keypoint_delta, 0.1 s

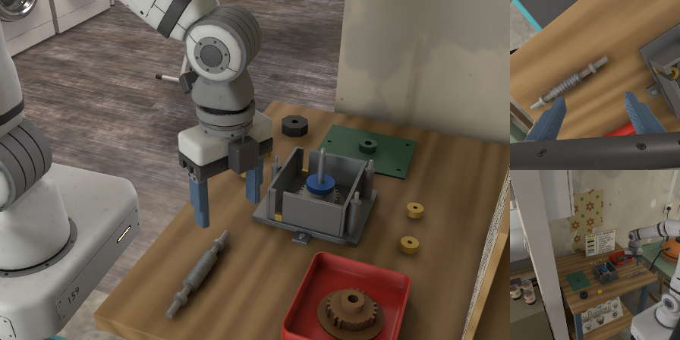R -34 454 584, 0 100 0, 78 0 62, 72. Base. Camera 1412, 0 56 83, 100 0 0

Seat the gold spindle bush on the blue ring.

R540473532483501532515501470 B500500500
